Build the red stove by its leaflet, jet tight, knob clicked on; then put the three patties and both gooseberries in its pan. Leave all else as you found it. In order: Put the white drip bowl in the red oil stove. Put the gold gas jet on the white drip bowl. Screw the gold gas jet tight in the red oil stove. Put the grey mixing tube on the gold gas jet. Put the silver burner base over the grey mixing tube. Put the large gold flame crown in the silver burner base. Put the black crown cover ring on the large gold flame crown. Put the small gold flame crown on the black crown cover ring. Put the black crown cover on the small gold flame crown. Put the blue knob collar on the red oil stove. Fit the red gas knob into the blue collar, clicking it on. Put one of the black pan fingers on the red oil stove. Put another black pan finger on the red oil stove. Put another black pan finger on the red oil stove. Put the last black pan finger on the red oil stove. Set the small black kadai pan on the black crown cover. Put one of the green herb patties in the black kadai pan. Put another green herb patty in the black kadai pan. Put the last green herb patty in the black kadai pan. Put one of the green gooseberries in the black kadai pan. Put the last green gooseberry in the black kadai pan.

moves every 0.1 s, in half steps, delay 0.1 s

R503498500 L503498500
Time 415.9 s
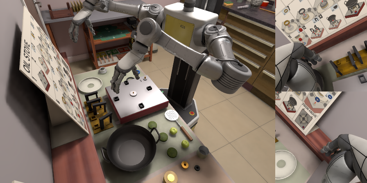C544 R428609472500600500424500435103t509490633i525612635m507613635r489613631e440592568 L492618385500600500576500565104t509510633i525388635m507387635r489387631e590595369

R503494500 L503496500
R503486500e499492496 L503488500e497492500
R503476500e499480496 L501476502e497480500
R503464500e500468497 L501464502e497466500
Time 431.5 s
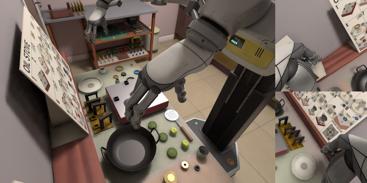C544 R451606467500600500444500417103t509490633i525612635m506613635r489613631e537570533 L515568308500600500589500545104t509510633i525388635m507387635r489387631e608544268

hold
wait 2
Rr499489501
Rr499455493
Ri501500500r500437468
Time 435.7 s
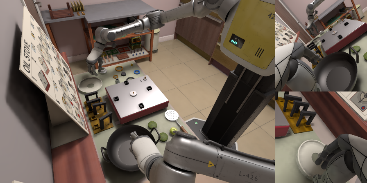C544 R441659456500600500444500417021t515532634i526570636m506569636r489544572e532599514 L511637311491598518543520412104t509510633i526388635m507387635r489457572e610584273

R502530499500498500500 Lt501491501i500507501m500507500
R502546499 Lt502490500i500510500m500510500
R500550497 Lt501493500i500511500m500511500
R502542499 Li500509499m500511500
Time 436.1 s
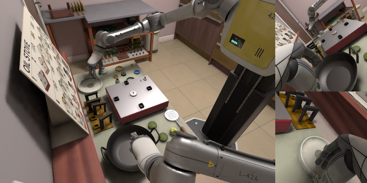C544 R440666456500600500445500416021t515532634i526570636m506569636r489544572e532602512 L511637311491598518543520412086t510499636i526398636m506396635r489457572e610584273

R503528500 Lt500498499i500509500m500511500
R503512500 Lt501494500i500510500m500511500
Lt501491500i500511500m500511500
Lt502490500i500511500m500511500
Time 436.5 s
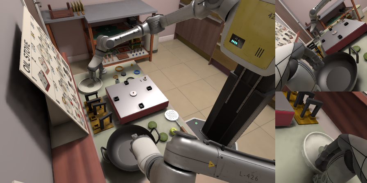C544 R440671456500600500445500417021t515532634i526569636m506569636r489544572e532605509 L511637311491598518543520412064t511493634i526412636m506412635r489457572e610584273

R503502500i500501500 Lt502490500i500511500m500511500
Lt502490500i500511500m500511500
Lt502490500i500505500m500505500
Ri500501500m501501500 Lt502490500i500505500m500505500
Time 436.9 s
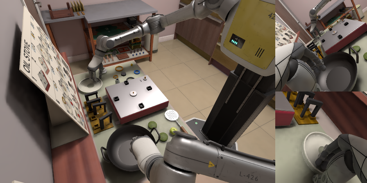C544 R440672456500600500445499417021t515532634i526569635m506569635r489544572e532605509 L511637311491598518543520412039t513480634i526425636m506425635r489457572e610584273

Li500501500m501500500
Lt501489498i499509499m500508498r500500498
Ri500501500 L503498497t500499500i500502500m500502500r500500499
Lt500499500
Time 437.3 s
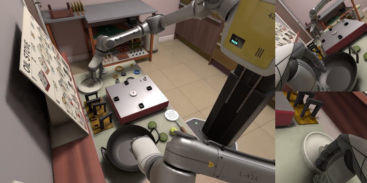C544 R440672456500600500445499417021t515532634i526569635m507570635r489544572e532605509 L511637311491598518543520412024t515470633i525430635m507429634r489457571e610584273

L503498500t500491498i500503499m500503499
Rt500502500i500500501m500498500 Lt500500501i500499500m500499500
Rt501505500i500497500m500495500 Lt500501500
Ri500496500 Lt499504501
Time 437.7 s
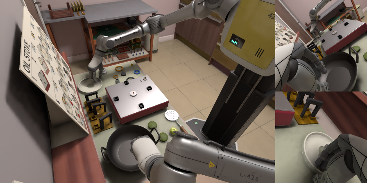C544 R440672456500600500445499417020t516533634i526569635m507569635r489544572e532605509 L511637311491598518543520412021t516468634i525431635m507430635r489457571e610584273

Rt501505500i500495500m500495500
Rt501504500i500495500m500495500
Rt501504500i500495500m500495500
Rt501504500i500494500m500495500
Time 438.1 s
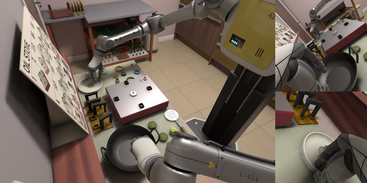C544 R440671455500600500445499417008t517539634i526565636m507562635r489544572e532605509 L511637311491598518543520412025t515470634i525429635m507428635r489457571e610584273

Rt501504500i500494500m500495500
Rt500499500i500493500m500495500
Rt500501500m499499500
Rt502521492i497491496m499491495r500500498
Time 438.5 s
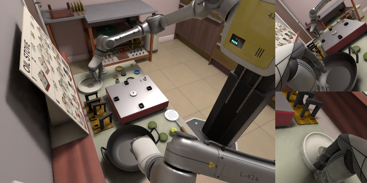C544 R440671456499600500445499417001t517540635i526559636m507557636r489544572e532605509 L511637311491598518543520412025t515470634i525429635m507428635r489457571e610584273

Rt505539480i495484491m498484489r500500497
Rt507548469i494479487m498478485r500500497
Rt507545471r500500497
Rt506545472i496478489m498478486r500500497
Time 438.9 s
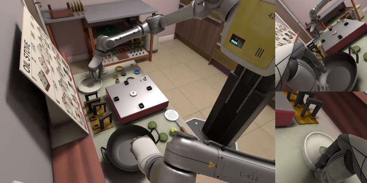C544 R440672456500600500445500416000t518544633i525557634m506556634r489544569e532605509 L511637311491598518543520412025t515470634i525429635m507428635r489457571e610584273

Rt506544472i495479489r500500497
Rt506544472r500500497
R503498500t506544472r500501497
R503490500t506544472i496478489r500501497
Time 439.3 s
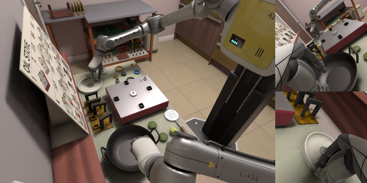C544 R440672456500600500445500416000t518544633i524557635m507556634r489544565e532605509 L511637311491598518543520412025t515470634i525429635m507428635r489457571e610584273

R503476500t506544472r500501497
R503448500t505544472r500501497
R507426499t505544472
R519416492498500501500t505543473r500501499
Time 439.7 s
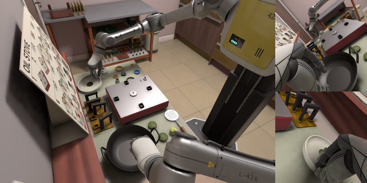C544 R440665456500600500445500417000t518545633i525558635m507556635r489545561e532603511 L511637311491598518543520412025t515470634i525429635m507428635r489457571e610584273

R538420486494500502500t505542473i495476487e514472541
R560434478491500505500t504541474i495475486m498477484e529482549
R576448469490500506500t504541474i495475487e539492549
R588458465488500508500t504541474
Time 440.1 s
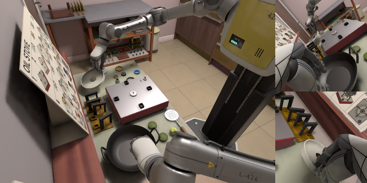C544 R449650452497600496445495417000t518546633i526559635m507557635r489546560e536597521 L511637311491598518543520412025t515470634i525429635m507428635r489457571e610584273

R590462463487500506500t504541474
R588468465487500506500t504541474
R586478466487500506500t503541475m498476484
R590492463487498506500t503541475
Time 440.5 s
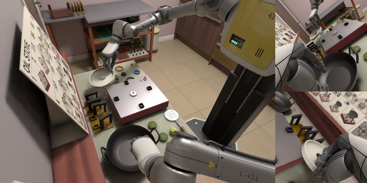C544 R467643444491599488445485418000t518546633i525559636m507557635r489546560e547597530 L511637311491598518543520412025t515470634i525429635m507428635r489457571e610584273

R592504464485498507500t503541475
R595512461487500509500t503541475
R595516461487500509500t503541475
R595516461487500509500t503540475e579572485
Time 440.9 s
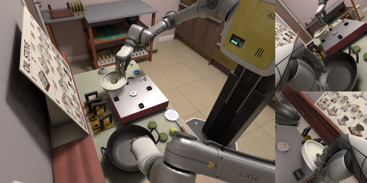C544 R486644435485597479446475419000t518546633i525559636m507557635r489546560e561607533 L511637311491598518543520412025t515470634i525429635m507428635r489457571e610584273

R594516462487500506500t502540475e585572480
R591518465487500506500t502540475
R578520468490498506500t502540475
R553518479494498505500t502540475
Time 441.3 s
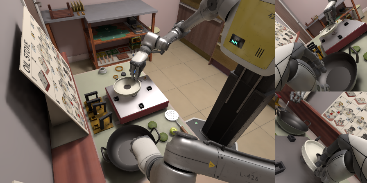C544 R504648427480594471448465422000t518546633i525559636m507557635r489546560e579621530 L511637311491598518543520412025t515470634i525429635m507428635r489457571e610584273

R529514488t502540475m498476483
R512508495497500500500t502540475
Rt501540475
Rt501540476
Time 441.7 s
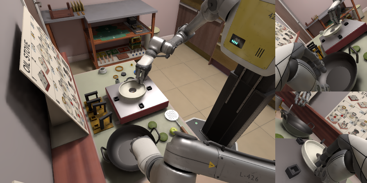C544 R510651424479593468449462423000t518546633i525559636m507557635r489546560e587626527 L511637311491598518543520412025t515470634i525429635m507428635r489457571e610584273

Rt501540476
R503498500t501540476
R504502499500500503500t501540476
R506506495504500505500t501540476
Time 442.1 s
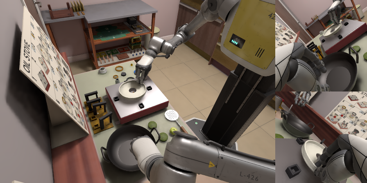C544 R510651424479593468449462423000t518546633i525559636m507557635r489546560e587626527 L511637311491598518543520412025t515470634i525429635m507428635r489457571e610584273

R508506494504502505500t501540476
R508506494504502505500t500540476
R506506495t500540476
R505508496503502503500t500539476
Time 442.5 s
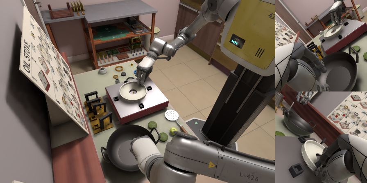C544 R511653423476593472449463422000t518546633i525559636m507557635r489546560e590629524 L511637311491598518543520412025t515470634i525429635m507428635r489457571e610584273

R503508497t500539476
R503508500t500539476
R503508500t500539476
R503508500t499539477
